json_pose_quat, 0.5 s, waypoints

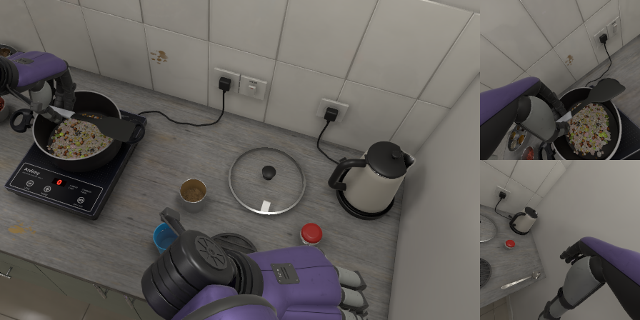R 639 81 403, 5 -22 -97, 99 -14 8, 168, tips 26 -19 216, 37 182 218, 7 183 219, -22 184 213, -49 181 180. L 393 870 202, 1 0 -100, -72 -70 0, 17, tips 27 -57 217, 37 -100 220, 7 -100 218, -22 -97 213, -49 -99 191. Camera 424 -6 1214, 29 43 -85, 88 -46 7
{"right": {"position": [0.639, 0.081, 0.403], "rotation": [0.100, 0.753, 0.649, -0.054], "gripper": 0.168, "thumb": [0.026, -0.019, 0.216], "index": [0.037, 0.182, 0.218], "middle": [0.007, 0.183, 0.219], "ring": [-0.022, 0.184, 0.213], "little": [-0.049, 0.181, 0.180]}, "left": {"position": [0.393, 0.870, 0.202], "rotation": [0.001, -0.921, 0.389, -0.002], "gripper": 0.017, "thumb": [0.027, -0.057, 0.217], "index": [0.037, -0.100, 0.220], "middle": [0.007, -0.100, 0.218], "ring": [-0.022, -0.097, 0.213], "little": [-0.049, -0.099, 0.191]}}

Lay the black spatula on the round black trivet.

{"right": {"position": [0.640, 0.081, 0.403], "rotation": [0.100, 0.752, 0.649, -0.053], "thumb": [0.026, -0.018, 0.216]}, "left": {"position": [0.473, 0.803, 0.223], "rotation": [-0.001, -0.864, 0.504, 0.002], "gripper": 0.003, "thumb": [0.026, -0.074, 0.212], "index": [0.037, -0.090, 0.216], "middle": [0.007, -0.098, 0.217], "ring": [-0.022, -0.095, 0.212]}}
